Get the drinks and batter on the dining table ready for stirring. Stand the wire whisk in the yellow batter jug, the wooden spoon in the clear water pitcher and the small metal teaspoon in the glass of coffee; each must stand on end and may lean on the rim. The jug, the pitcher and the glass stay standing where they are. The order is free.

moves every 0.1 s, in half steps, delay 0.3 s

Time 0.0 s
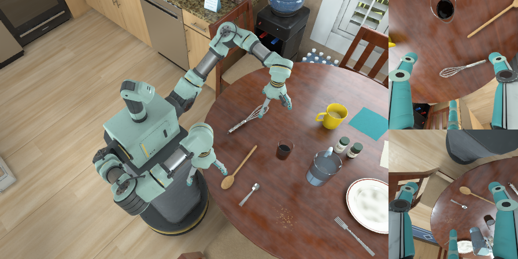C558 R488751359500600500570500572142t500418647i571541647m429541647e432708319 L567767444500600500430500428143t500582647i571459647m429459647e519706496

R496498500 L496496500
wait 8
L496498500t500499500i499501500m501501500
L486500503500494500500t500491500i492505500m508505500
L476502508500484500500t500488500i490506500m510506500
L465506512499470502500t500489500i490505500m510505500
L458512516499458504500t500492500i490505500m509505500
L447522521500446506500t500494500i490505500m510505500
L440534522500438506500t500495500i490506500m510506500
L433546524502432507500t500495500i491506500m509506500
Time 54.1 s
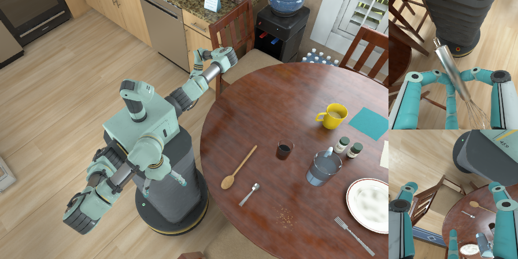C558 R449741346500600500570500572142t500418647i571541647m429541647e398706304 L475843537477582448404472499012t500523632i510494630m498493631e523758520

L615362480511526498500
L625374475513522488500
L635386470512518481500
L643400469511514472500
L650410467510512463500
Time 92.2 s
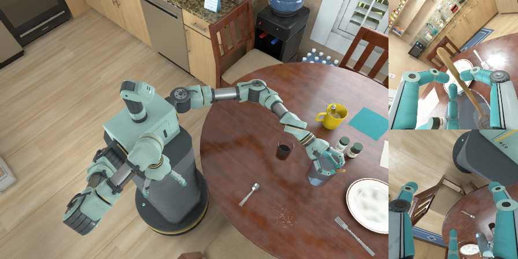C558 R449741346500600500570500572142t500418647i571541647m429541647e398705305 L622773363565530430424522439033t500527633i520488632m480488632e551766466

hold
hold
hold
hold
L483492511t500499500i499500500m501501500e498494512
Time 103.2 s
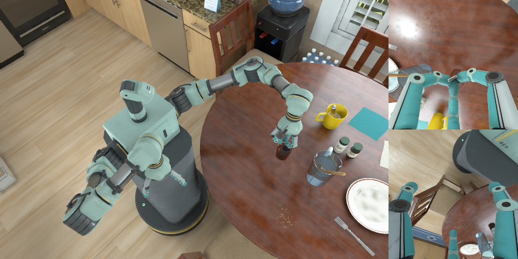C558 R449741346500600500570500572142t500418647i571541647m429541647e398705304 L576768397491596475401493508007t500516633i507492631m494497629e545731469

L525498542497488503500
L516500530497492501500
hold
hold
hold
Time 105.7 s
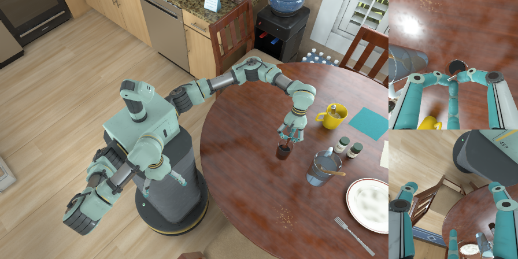C558 R449741346500600500570500572142t500418647i571541647m429541647e398705304 L585788407490595470401491506006t500516633i507492631m494497629e546743479

L496530500506500500500
L496520500
L496510500503500499500
hold
hold
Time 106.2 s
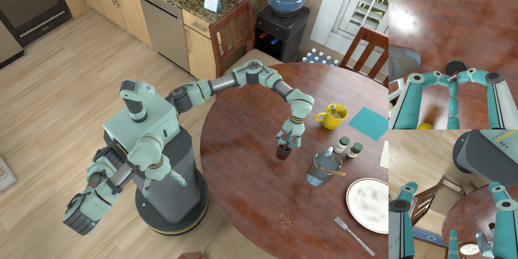C558 R449741346500600500570500572142t500418647i571541647m429541647e398705304 L584797407489596475401490506006t500516633i507492631m494497629e547746478

hold
Li497505497
Lt500497497i501503498m498498500
Lt500501499i506500500m493495502
Lt500504500i510497501m489493503
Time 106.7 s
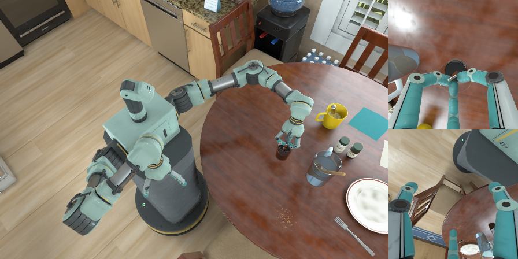C558 R449741346500600500570500572142t500418647i571541647m429541647e398705304 L584798407490596475401491506006t500516633i507492631m494497629e547747478

Lt500505500i510498502m490494503
hold
Lt500501500
hold
hold
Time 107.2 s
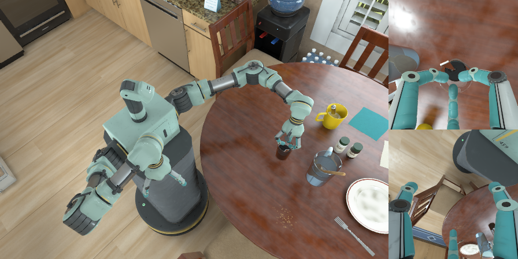C558 R449741346500600500570500572142t500418647i571541647m429541647e398705304 L584798407490596475401491506024t500521632i517490632m483490632e547747478

hold
L498484499t500505500i504498500m496498500
L498470499t500512501i511493502m489493502
L496448499t500515506i514491507m485492507
L496430500t500513507
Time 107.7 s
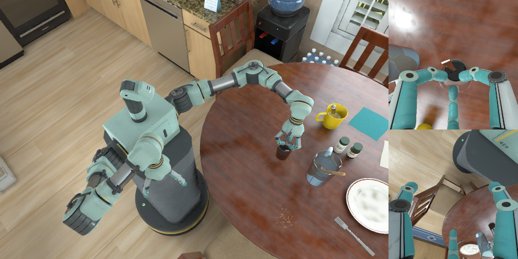C558 R449741346500600500570500572142t500418647i571541647m429541647e398705304 L584798407489596475401491506027t500521633i519490633m482489633e547747477

L496408500t500507505
L496396500t500503502
L496388500t500503501i501500500
L496388500t500501500
L496396500t500499499
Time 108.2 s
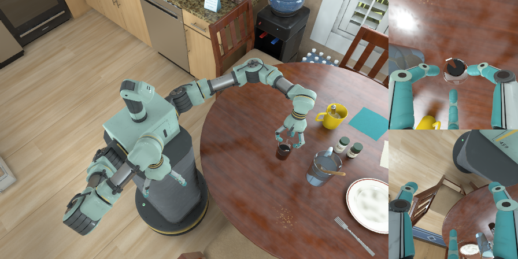C558 R449741346500600500570500572142t500418647i571541647m429541647e398705304 L585784407490596475401491506060t500538640i532481639m467482639e546740476

L496408499
L496428500t500499500
L496446500
L496466500
hold
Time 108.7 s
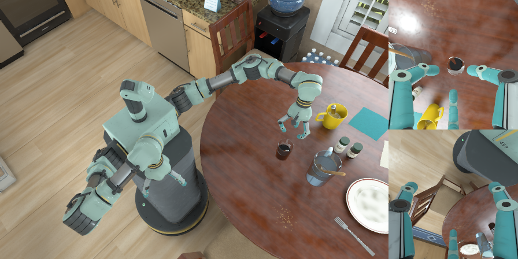C558 R449741346500600500570500572142t500418647i571541647m429541647e398705304 L585764407489596475401491506060t500538639i533481639m467482639e544729471

hold
hold
hold
hold
hold
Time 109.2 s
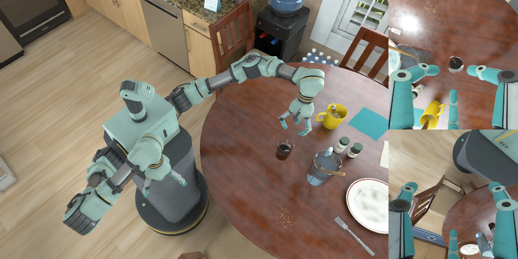C558 R449741346500600500570500572142t500418647i571541647m429541647e398705304 L585761407490596475401491506060t500538640i533481639m467482639e544727469

hold
hold
hold
hold
hold
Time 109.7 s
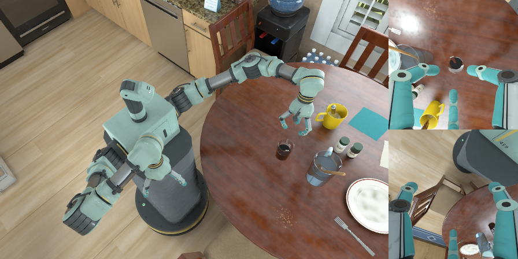C558 R449741346500600500570500572142t500418647i571541647m429541647e398705304 L584760407490596475401491506060t500538640i533481639m467482639e544727469

hold
hold
hold
hold
hold
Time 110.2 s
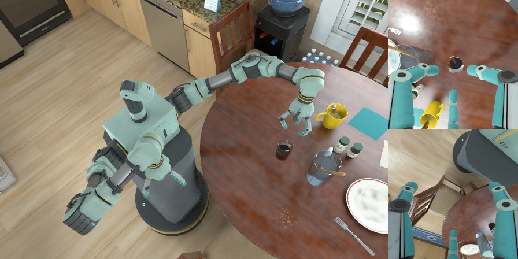C558 R449741346500600500570500572142t500418647i571541647m429541647e398705304 L584761407490596475401491506060t500538640i533481639m467482639e544727469

hold
hold
hold
hold
hold
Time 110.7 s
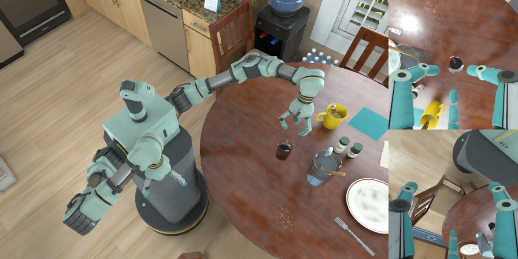C558 R449741346500600500570500572142t500418647i571541647m429541647e398705304 L584761407490596475401491506060t500538640i533481639m467482639e544727469

done
